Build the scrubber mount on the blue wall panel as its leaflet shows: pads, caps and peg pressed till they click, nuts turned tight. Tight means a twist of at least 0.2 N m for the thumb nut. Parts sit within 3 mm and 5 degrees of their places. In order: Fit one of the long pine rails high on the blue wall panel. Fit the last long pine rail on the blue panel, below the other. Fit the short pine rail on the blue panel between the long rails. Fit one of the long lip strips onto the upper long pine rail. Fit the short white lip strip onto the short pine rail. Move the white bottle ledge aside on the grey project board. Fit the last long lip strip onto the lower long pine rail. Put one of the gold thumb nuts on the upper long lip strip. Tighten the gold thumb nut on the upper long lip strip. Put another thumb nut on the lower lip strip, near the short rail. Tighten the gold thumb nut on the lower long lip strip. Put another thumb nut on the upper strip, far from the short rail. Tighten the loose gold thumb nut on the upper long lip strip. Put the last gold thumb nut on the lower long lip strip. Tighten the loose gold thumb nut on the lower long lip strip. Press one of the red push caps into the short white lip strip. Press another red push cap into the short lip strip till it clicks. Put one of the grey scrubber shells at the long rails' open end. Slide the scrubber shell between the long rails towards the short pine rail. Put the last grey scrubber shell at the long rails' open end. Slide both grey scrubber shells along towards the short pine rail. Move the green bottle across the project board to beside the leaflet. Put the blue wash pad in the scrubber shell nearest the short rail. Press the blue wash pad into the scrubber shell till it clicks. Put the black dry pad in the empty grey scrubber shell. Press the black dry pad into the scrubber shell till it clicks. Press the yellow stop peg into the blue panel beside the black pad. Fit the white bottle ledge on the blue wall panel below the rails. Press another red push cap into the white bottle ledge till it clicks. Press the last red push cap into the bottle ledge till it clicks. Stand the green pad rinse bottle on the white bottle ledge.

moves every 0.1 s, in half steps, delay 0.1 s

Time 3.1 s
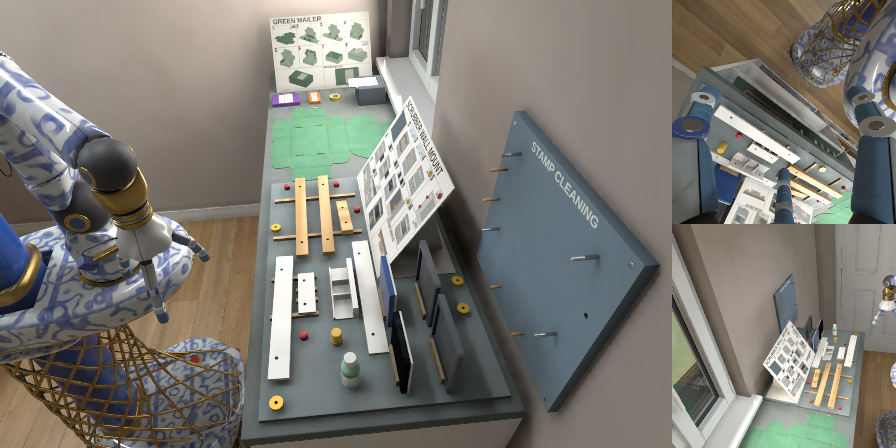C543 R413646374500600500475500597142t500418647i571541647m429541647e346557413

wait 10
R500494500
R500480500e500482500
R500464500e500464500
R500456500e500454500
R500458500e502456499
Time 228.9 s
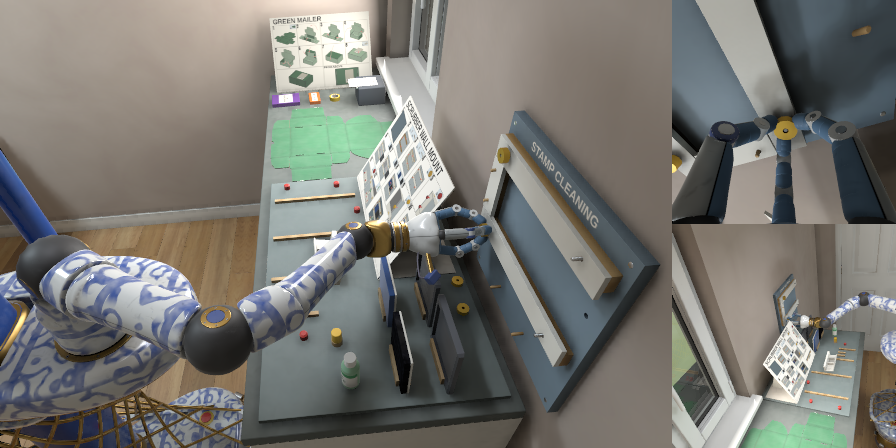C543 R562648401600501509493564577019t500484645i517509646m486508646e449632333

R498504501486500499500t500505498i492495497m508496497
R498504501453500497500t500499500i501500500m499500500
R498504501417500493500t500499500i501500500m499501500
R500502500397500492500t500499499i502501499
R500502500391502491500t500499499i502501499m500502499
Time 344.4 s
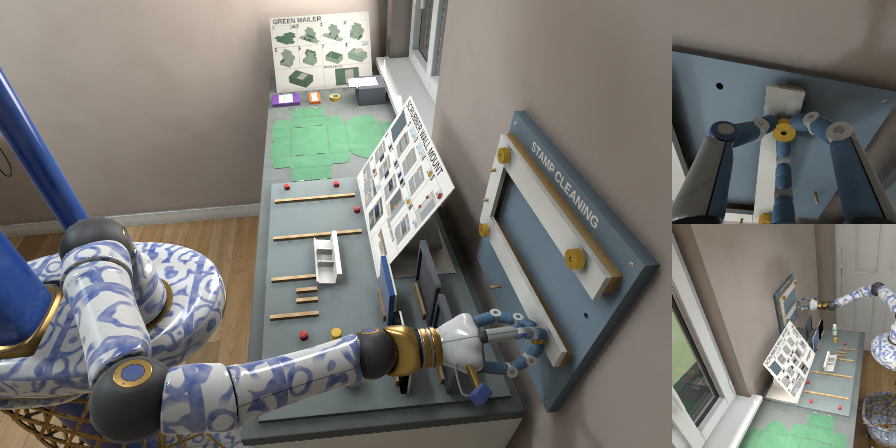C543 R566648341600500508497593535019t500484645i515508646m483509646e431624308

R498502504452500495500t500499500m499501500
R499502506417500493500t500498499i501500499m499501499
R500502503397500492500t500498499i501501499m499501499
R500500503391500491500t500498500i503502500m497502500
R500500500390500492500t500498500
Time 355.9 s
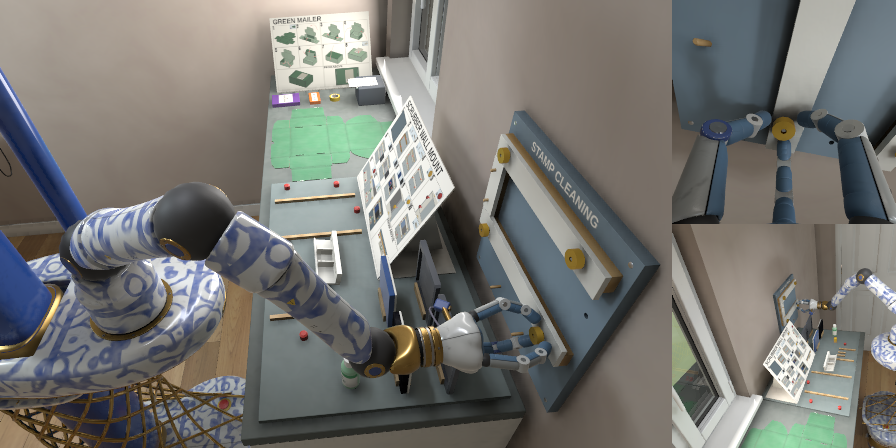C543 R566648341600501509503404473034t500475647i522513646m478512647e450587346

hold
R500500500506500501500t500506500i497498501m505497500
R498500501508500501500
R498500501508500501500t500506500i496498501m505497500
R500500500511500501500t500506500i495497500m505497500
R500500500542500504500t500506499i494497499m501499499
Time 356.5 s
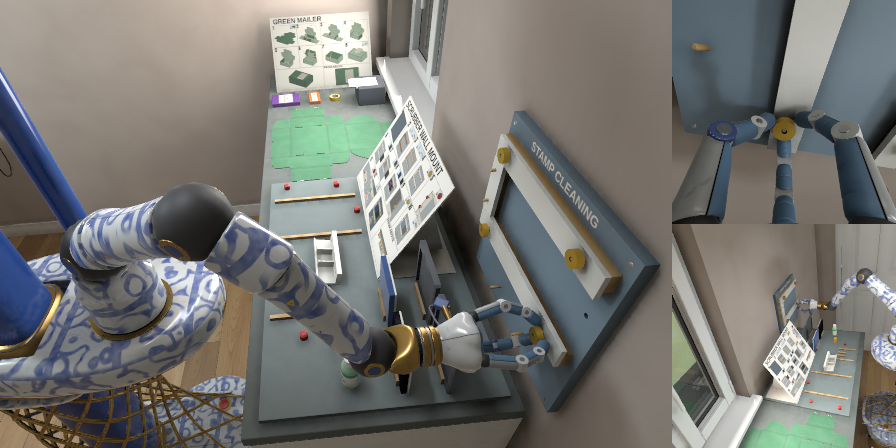C543 R566648341600501508503405468026t500480647i519511647m482511647e450587345

R500500500576500507500t500501499i494497499
R500500500597500508500t500506497i493496497m508494496
R500498500604500507500t500514493i482490490m520488489
R500498497609500509500t500523488i473486481m529483481
R499498498609500509500t500524486i470485479m530483479
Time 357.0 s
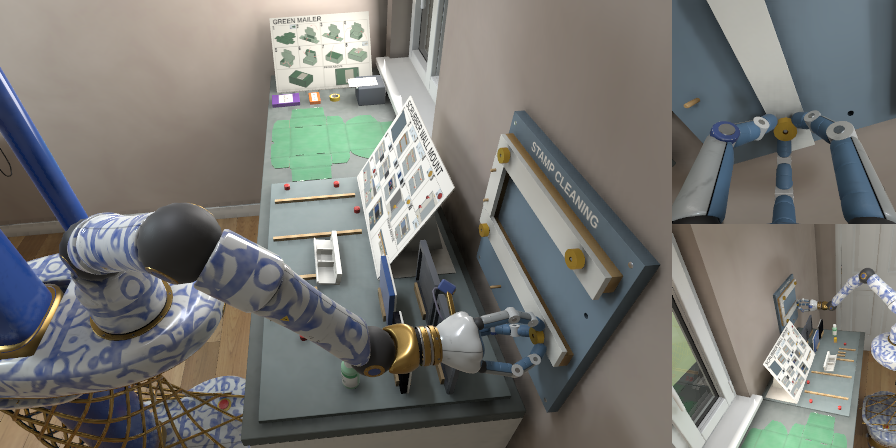C543 R566648342600501508507446416021t500483647i517508647m484510647e446589337

R499500498609500509500i470486479m528483480
R499500498609500509500t500523487i470487480
R497500497609500509500
R499502496609500509500
R499502498609500509500
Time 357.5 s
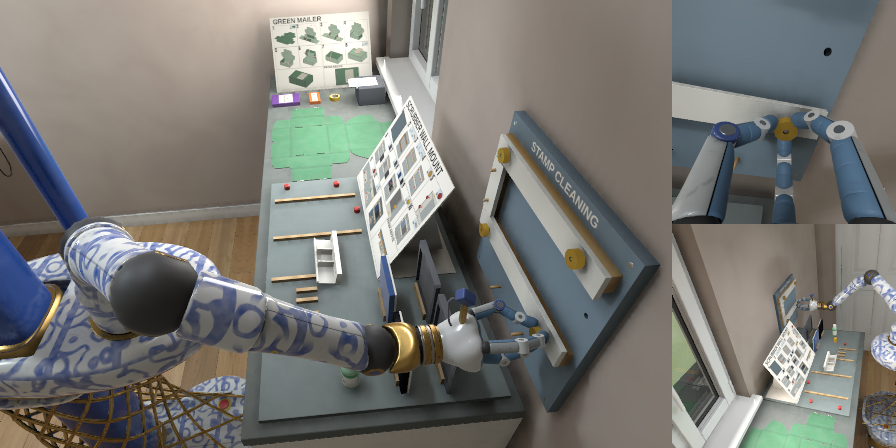C543 R567648342600501508506551414019t500484646i517508647m485509646e439600322

R499502498609500509500
R499504498609498509500
R499504498610498508500
R499504498609500509500
R499504498600500508500e481574474
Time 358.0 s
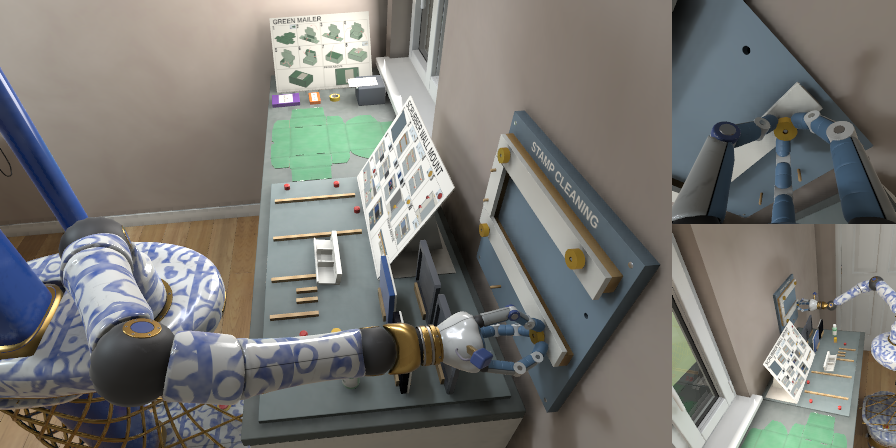C543 R567648341600500508501599487019t500484646i517508647m484508646e434614312

R497504500565500506500i470487479m529486481
hold
R498504501
hold
Rt500518491i476489486m523489487
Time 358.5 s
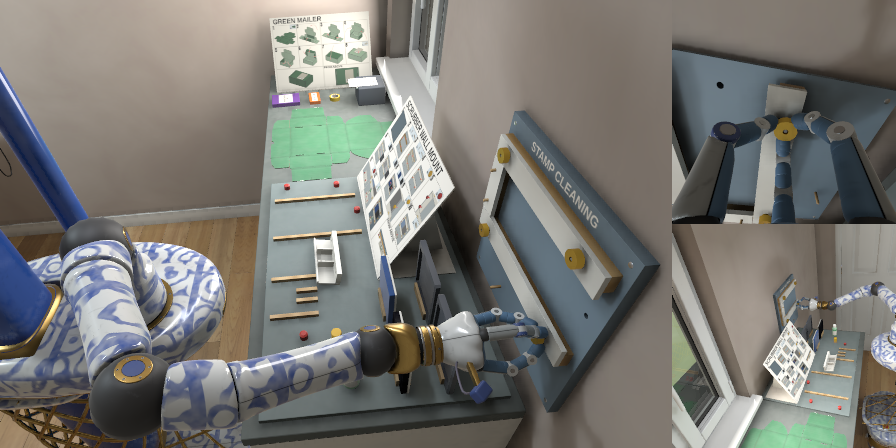C543 R567647341600500508497594535019t500484646i516509646m484508646e431623309

R498504501497500500500t500506497i491496496m508496496
R498504501487500497500t500499500i501500500m499500500
R498504501453500497500t500499500i501501500m499501500
R500504503418500495500t500499500i502501500m499501500
R500502503397500492500t500499499m500502499e524424532
R501500502391500491500t500495499i505502499m497503499
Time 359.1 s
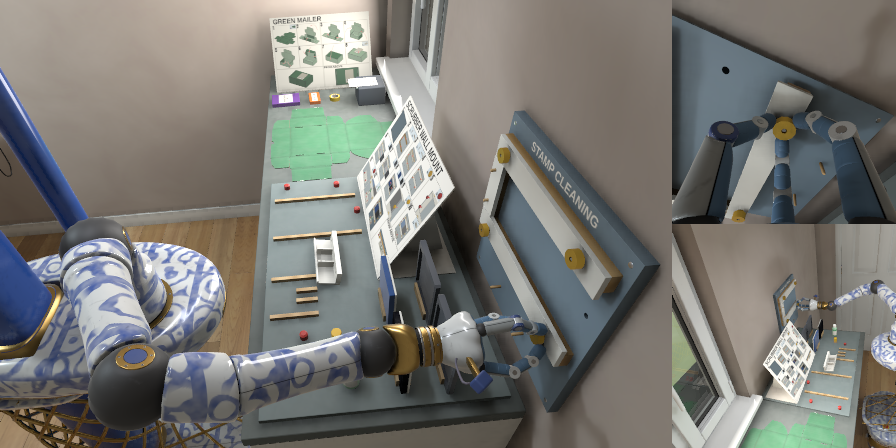C543 R566648341600500508499600504024t500481647i518510647m481508647e432617310

R500500500390500492500t500495499
R500500500391500491500t500495500i503502500m497503501
R500498500391500491500t500498500
R502498499394502491500m499501500
R500500500393502493500
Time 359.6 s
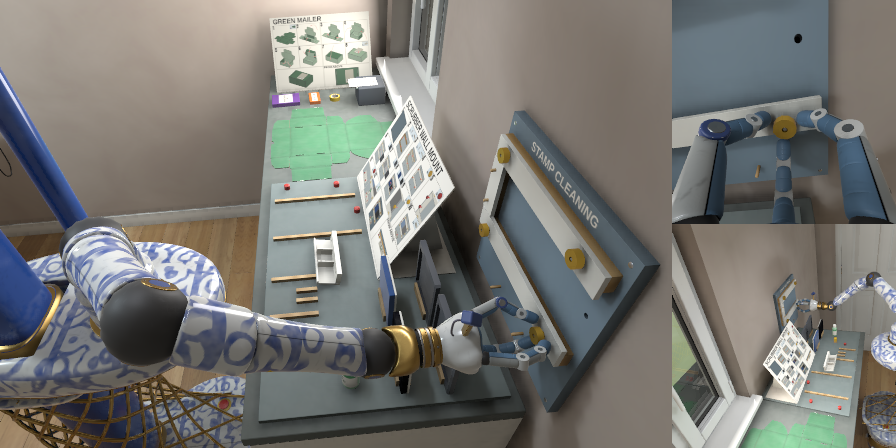C543 R566648341600500509508548413035t500475646i522512647m478512647e440598324

R500500500391502491500i499500500
R501498502391500491500
R501498502393500493500
R500500500393502493500
R500500500393502490500
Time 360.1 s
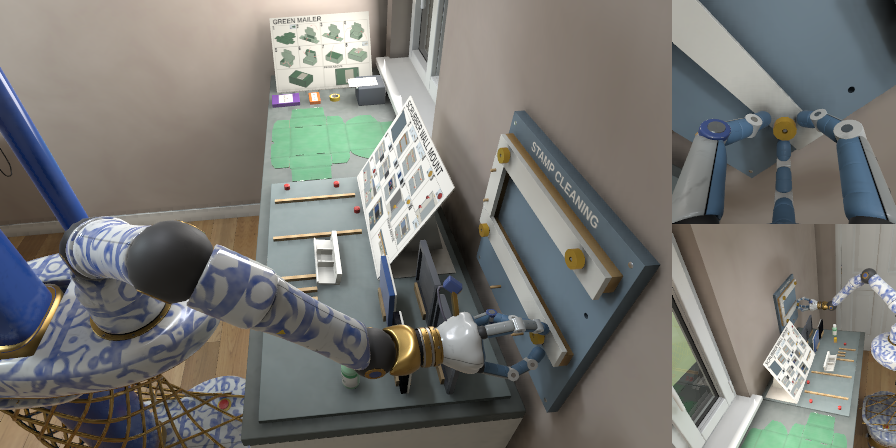C543 R566648341600501509508452412034t500475646i522512647m478512646e446589337

R500500500393500490500
R500500500397500492500
R500498500437502495500
R501500502476502499500
hold
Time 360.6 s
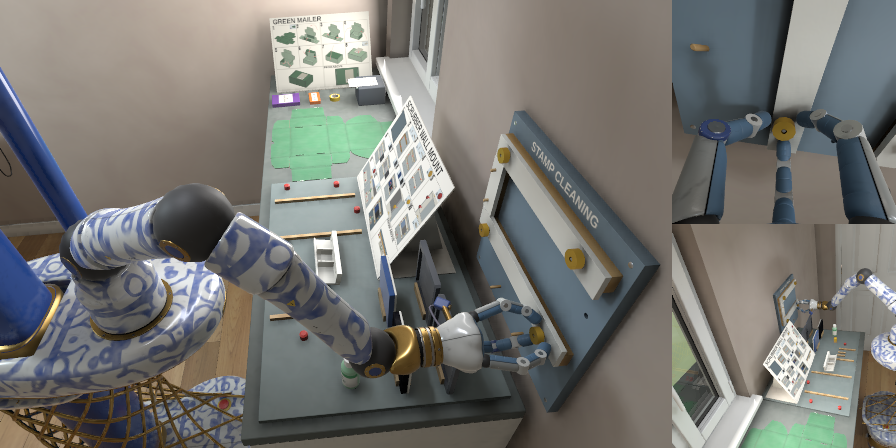C543 R566648341600500509503405470034t500475646i521512647m478512646e450587346

hold
hold
hold
R499500498504500499500t500504500i496497500m504498500
R499498498507500499500
R499498498508500501500i496497500
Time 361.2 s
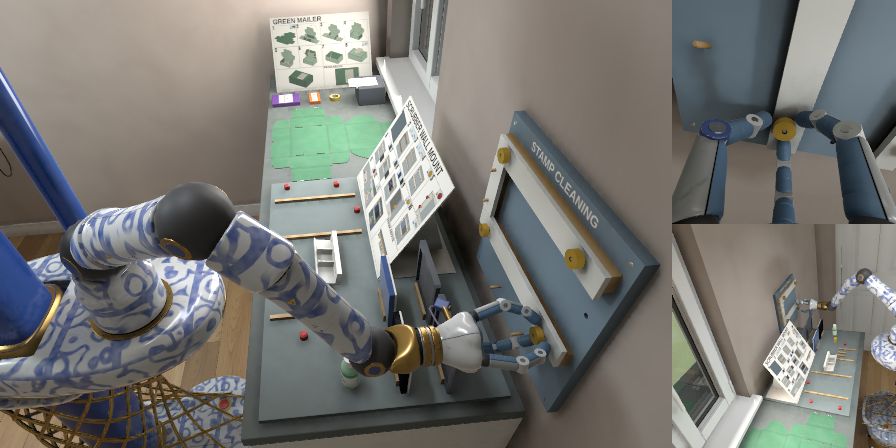C543 R566648341600500508503405470029t500478646i519511647m480511646e450587346

R500500500513500503500t500504500i495498500m504498500
R501500502542500504500i495498500m504498500
R500500500576500507500t500504501i499500500
R499500498597500508500t500503499i494497498m505497498
R502500499606500509500t500511494i482492490m516490490
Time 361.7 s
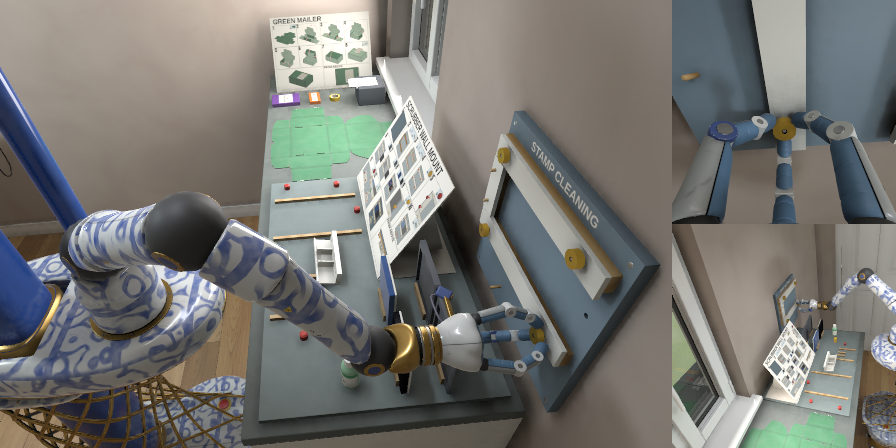C543 R566648341600501508506424435023t500481647i518509647m483510647e448588342

R502500499609500509500t500519489i471486481m525484483
R499500498609500509500t500520488i469486478m527483480
R499502498609498509500i470487480m526483481
R499502498609498509500i470488480
R499502498609500509500i470489480
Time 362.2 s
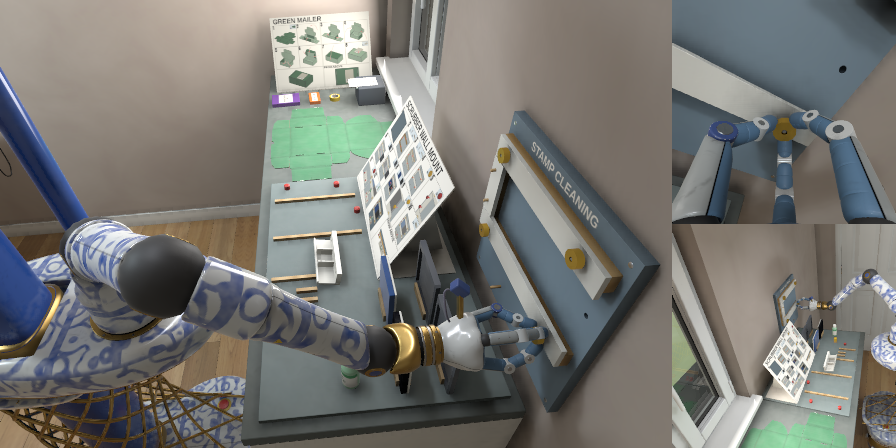C543 R567648341600501508508523403019t500483645i516506646m485510646e442595327

R497502500609500509500
R497502500610500508500
R497504500609498509500
R497502500609498509500i469490480m526483481e474562456
R498502501609500509500
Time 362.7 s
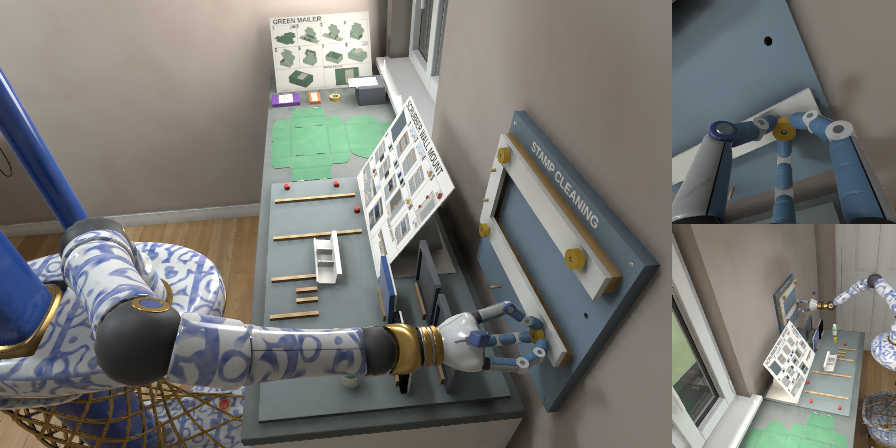C543 R567648341600501508503591458019t500483645i516506646m484509646e436606316

R498502501609500509500
R498502501602498507500
R497502503563498505500
R497502503524500501500i470491481
hold
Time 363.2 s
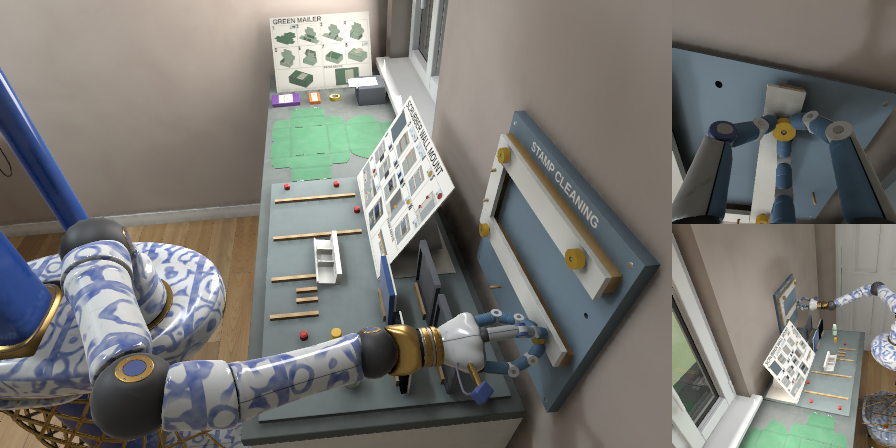C543 R567648341600500508497594535019t500483645i515507646m484509646e431623309

hold
R497500503497500500500t500515493i476493487m521486487
R497500503487500500500t500505498i491498497m508495497
R497502503453500497500t500499500i501500500m499500500
R498502501417498493500t500499500i501500500m499501500
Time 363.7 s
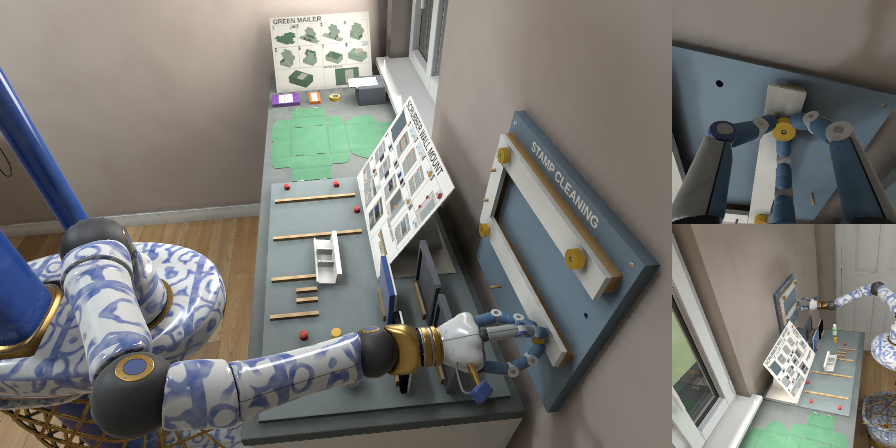C543 R567648341600500508498598521021t500481646i516508647m483509647e432620309

R500500503397498492500t500499499i502500499m499502499
R500500503391500491500t500499499i502501499m499502499
R500500503391500491500t500498499i503502500m498502500
R500500500391500491500
R500498500391502491500t500499500i501501500
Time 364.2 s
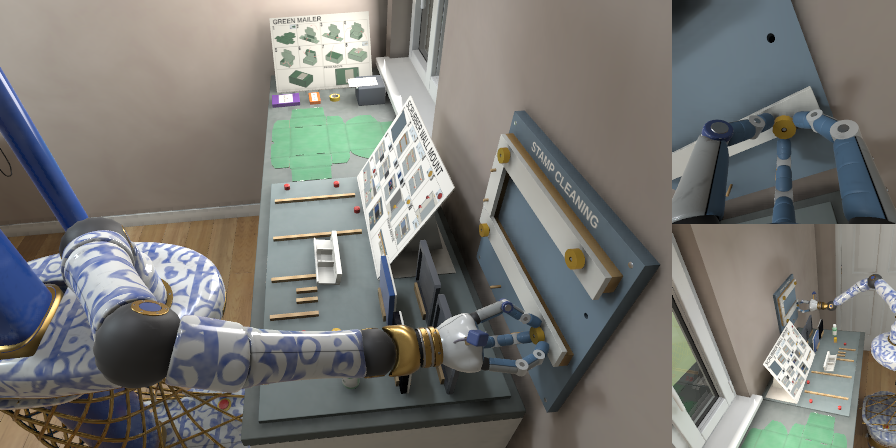C543 R566648341600500509506573431028t500478645i520510646m481511646e437604318

R502498499391502491500t500501500i500500499
R502500499394502491500t500499501i502501500m499500500
R500500500393500493500t500498501i502502500m499501500
R501498502391500491500m498501500
R501498502391500491500t500498501
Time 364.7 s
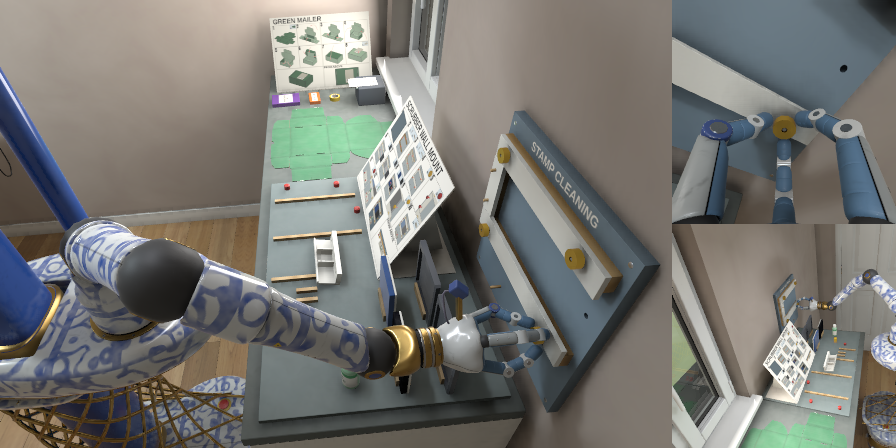C543 R567648341600500509509481402032t500477646i522511646m479512646e444592332

R500500500391502491500
R500500500393502490500
R500500500393502490500i500501500
R500500500400502492500
R500498500435502497500
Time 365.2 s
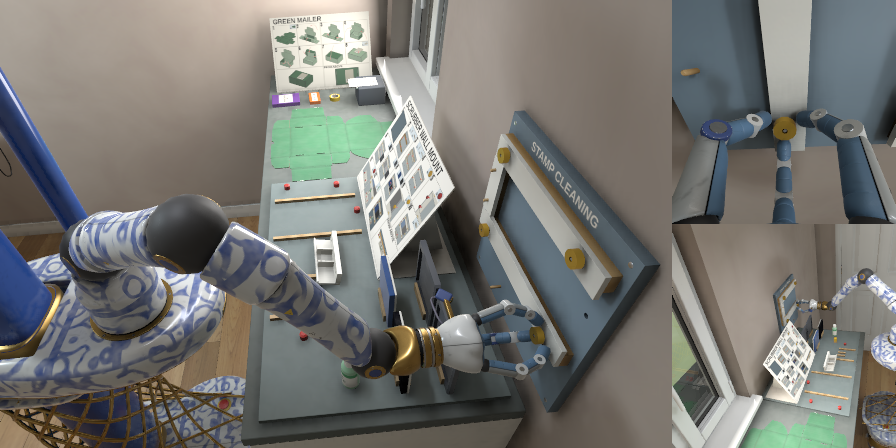C543 R567648341600500508503408462034t500475647i522512646m478512646e449588344

R501498502476500499500
hold
R500502500
Rm500500501
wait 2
R500502500
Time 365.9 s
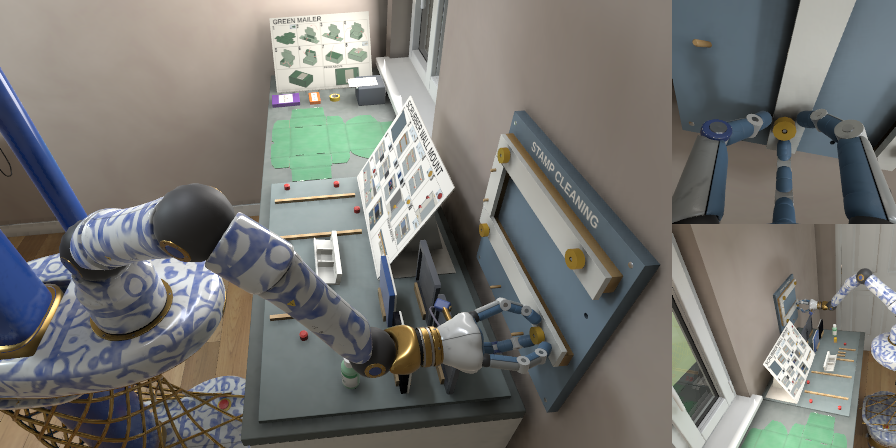C543 R567648341600501508503404472034t500475647i522513646m479513647e450587345

hold
R500500500
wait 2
R500500500503500500500t500505500i496498501m505497500
R500498500506500501500
R500498500508500501500t500505500i496498500m505497500
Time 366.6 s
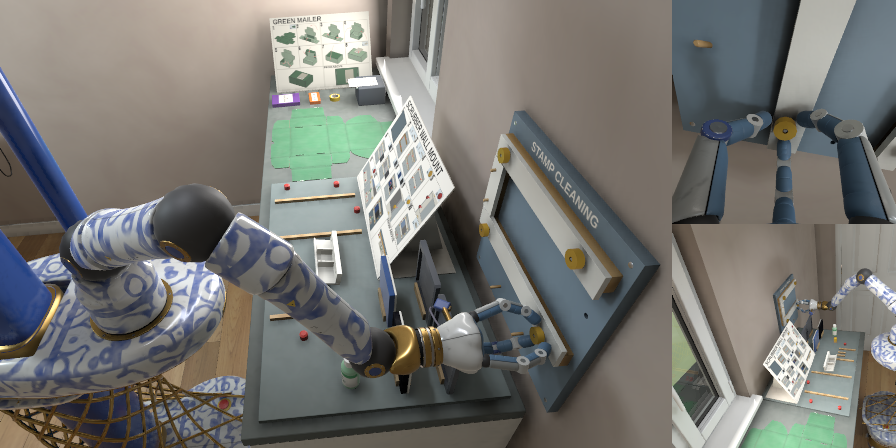C543 R566648341600501508503405470030t500478647i521512647m480511647e450587345

R500500500511500501500t500505500i495497500m505497500
R500500500538500502500t500505500i495497500m501500500
R500500500568500507500t500501500i499499500m502499499
R501500502587500508500t500509495i488494493m512492493
R502498499594500508500t500517490i477489485m523485485
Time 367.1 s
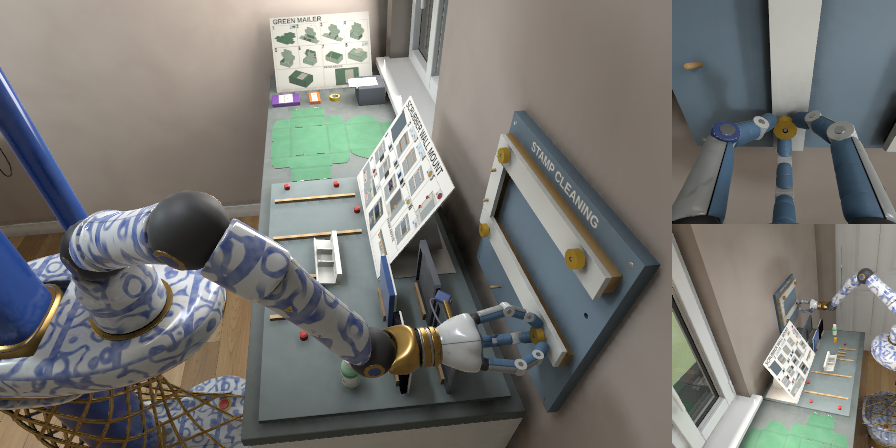C543 R566648341600501508506421438023t500481647i518509648m483510647e447588340

R500500497600500508500t500523486i470486479m529481478
R499500498600500508500t500521488i471488481
R499500498600500508500i470490481m526480480
R497500497592498507500i469492481
R497500497558498504500i468494481m524478481
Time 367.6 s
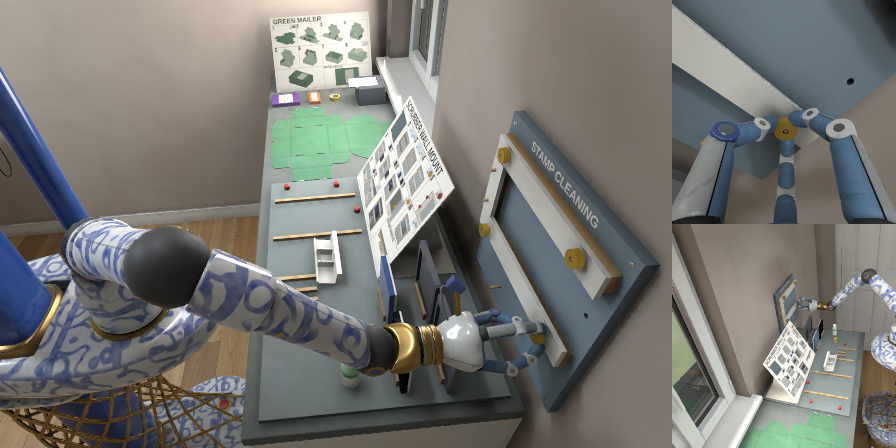C543 R567648342600501508508492401019t500484645i518504645m487512646e444593331

Ri467495481m523477481
hold
R497500497500500500500i466497481m522475481
R497500497508500501500
R497500497547500503500
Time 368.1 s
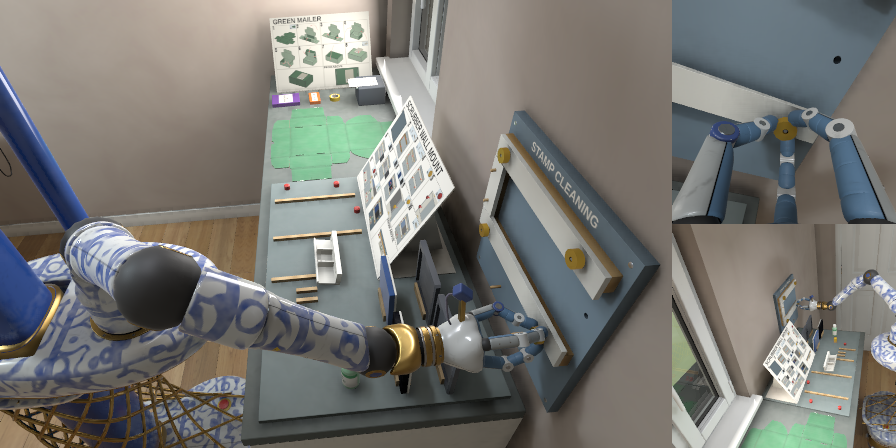C543 R567648342600501509508518402019t500484645i518504645m487512646e442595327

R497502497580500506500i466498481m523475480
R497502497562500506500
R497502497527500504500i466500481m522473480
R497502497506500501500
hold
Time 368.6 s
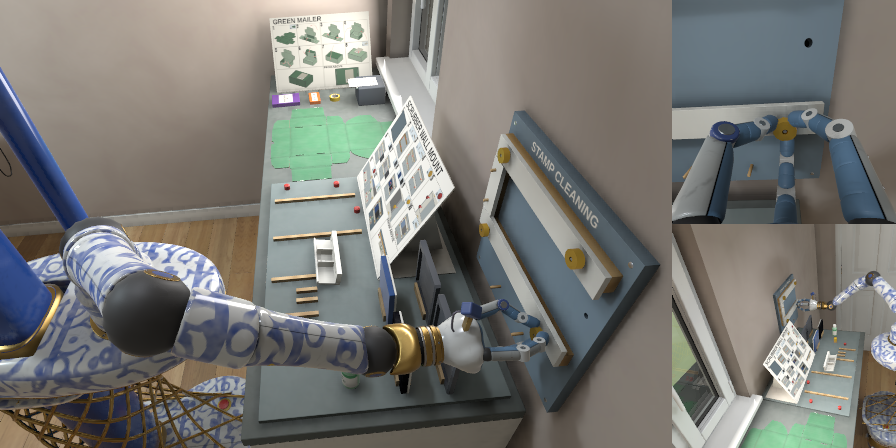C543 R567648341600501509507556417019t500484645i517504645m487512646e439600322

R497502497508500501500t501520489i465501481m521472480
R499504498548500505500
R499504498580502506500t501520489i465503481m521471479e483540467
R497504497563500505500
R497504500528500503500t501520489i465504481m520469479
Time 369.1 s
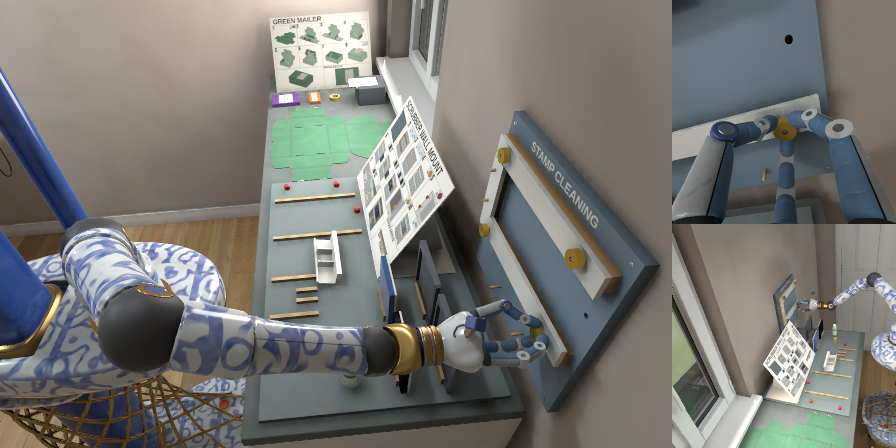C543 R567648341600500508505578438019t500484646i517504645m486512646e437604318

Rt501520488
R497504500t501521488m520467478
R497504500510500500500t501521488i466505482
R497504500548500505500t501521488m519466478
R497504500583500507500t501521488
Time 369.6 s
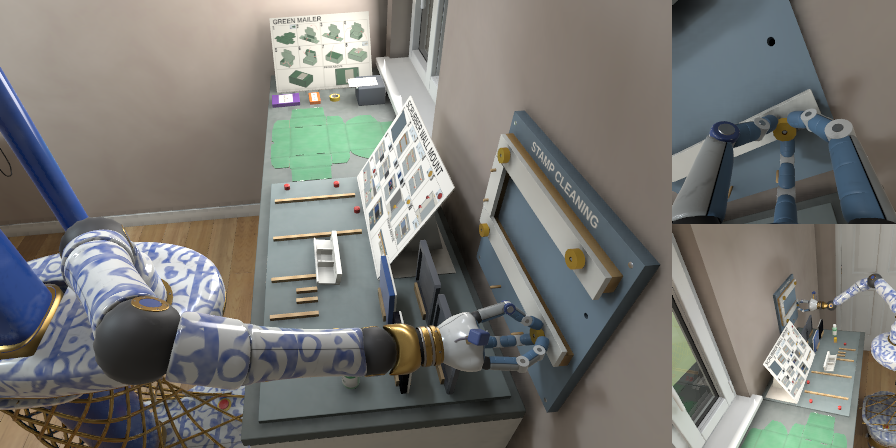C543 R567648341600500508504586449019t500484646i517503645m486513646e436606316

R497504500566500505500t501521488
R498504501528500503500t501522488
Rt501525487i486489491
Rt501523487i502482498m518489488
Rt500519489i504488502m520502491
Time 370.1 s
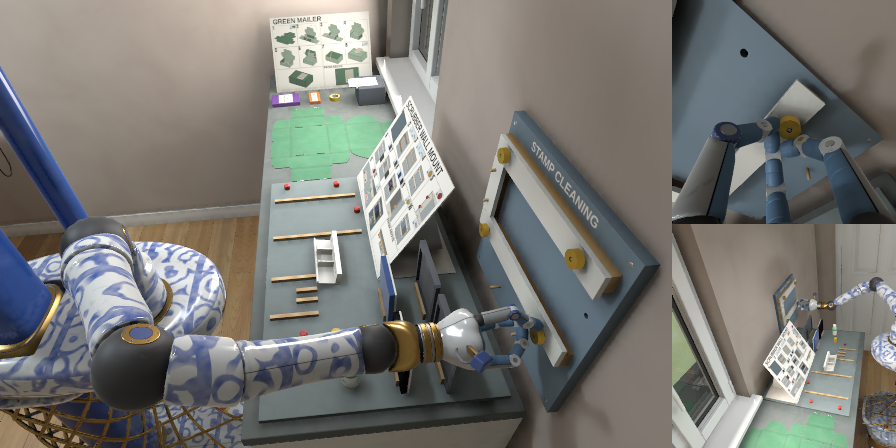C543 R567647342600500509501599486014t500487644i486510631m491489638e434614312

R498508494t500512494i507495504m514506496
Rt500498498i519505509m500513503
Rt500489501i528510512m488520507
Rt500487501i531512512m486520507
Rt500488501i531513511m486519506
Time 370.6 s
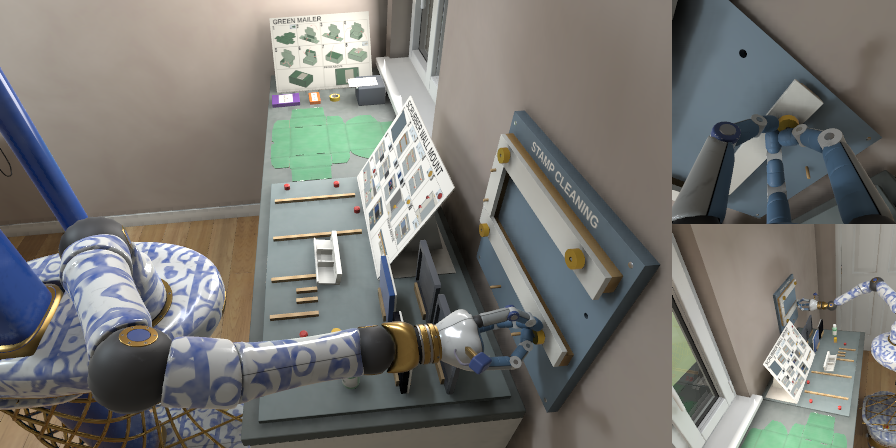C543 R566647342600500509501599487007t500483645i499504637m488494641e433614312

Rt500495500i530512509m490515503
Rt500499500i532513510m497506501
Ri534515510m501502500
Rt500501501i533515510m503499500
Ri534516509
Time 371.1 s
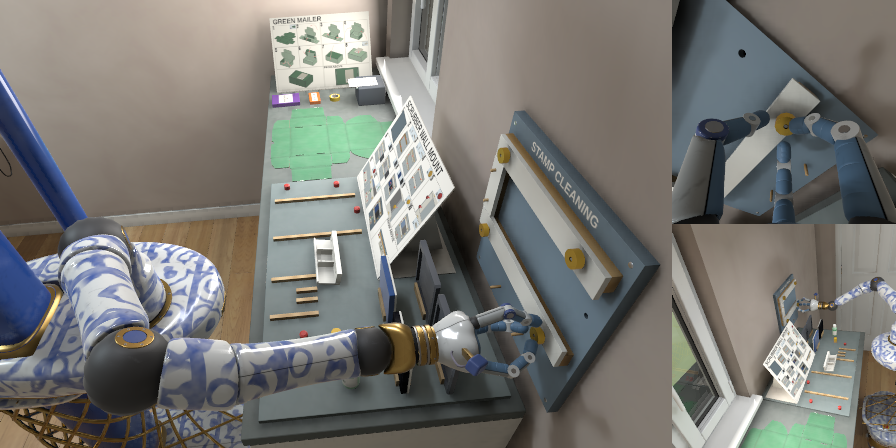C543 R565648342600500508501599487032t500473646i514508641m476514647e433613312

Rt500501500i535516509m501499500
Ri536517509
Ri536518509
Ri536518508
Rt500501500i510506503m501499500
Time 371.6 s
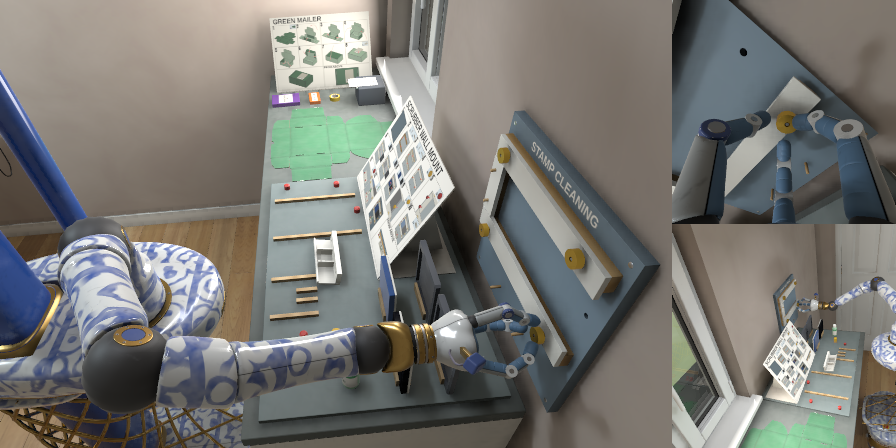C543 R565648341600500508501599487048t500474646i539520650m477513647e433614312

R501500502496498498500t500504499i478490495m506497498
R498500501489500499500t500501500i498502498m501500500
R501502502459500497500t500505499i503504497m507496498e512466518
R499500506428500494500t500513498i503503498m513492497
R500498503410500491500t500506498i499499498m508495497
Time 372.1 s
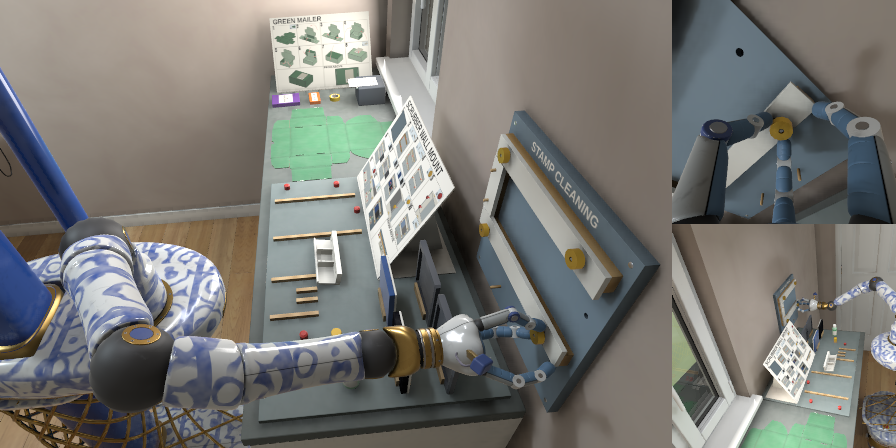C543 R567648341600500508502597474046t500477646i540523649m480512646e434611313

R500500500404500491500t500511497i496498499m511493496
R500500497403500492500t500512496i495497499m513493495
R502500496404500494500t500513496i495497499m514494495
R501498494404502494500t500512496i493495499m515495494
R501496492404502491500t500513495i493496498m518495492
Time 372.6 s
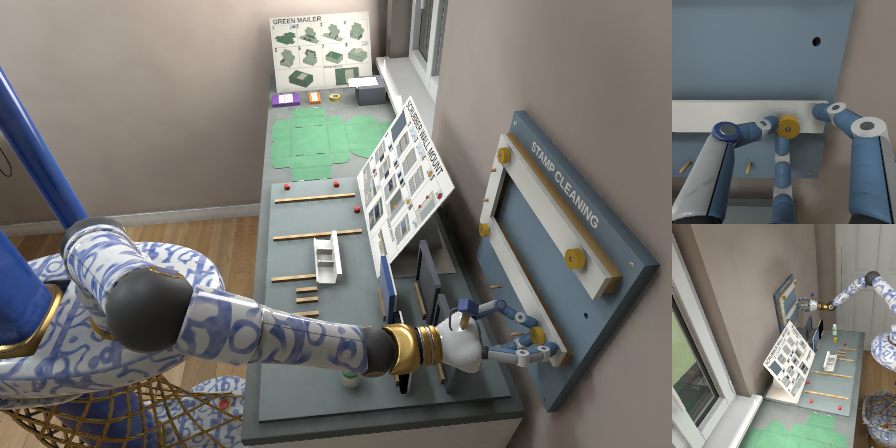C543 R566649342600500510508543410032t500486645i537522646m486505645e440598324

R501496492404502491500t500510497i497499500m516498494
R500494490410502491500t500507498i504502501m513502496
R500490490442502493500t500503499i508504501m509505498
Rt500502499i508505501m506504499
R500490490496502498500t500501499i507504500m505506500
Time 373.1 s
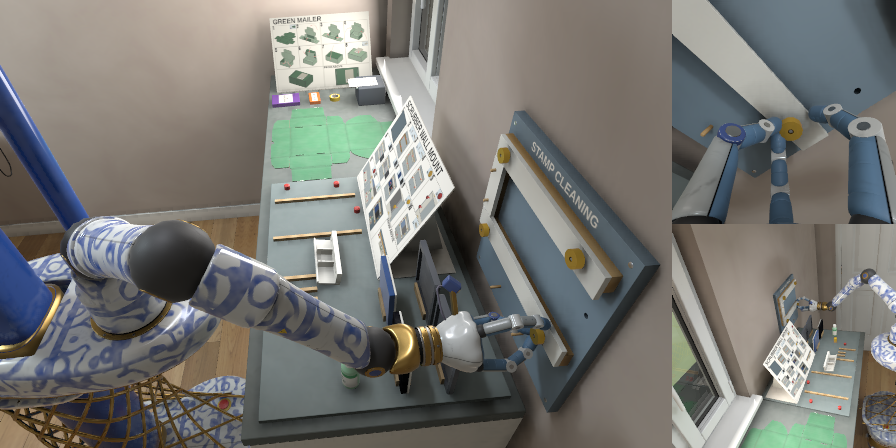C543 R567649342600501509509466406029t500489646i537521646m487498645e445591334

Rt500501499i506503500
Rt500502499i504502500m505508500
Rt500504498i501500500m507507499
R500492490504502499500t500511495i489494499m516502494
R500490487507502499500t500519490i477487495m525497486
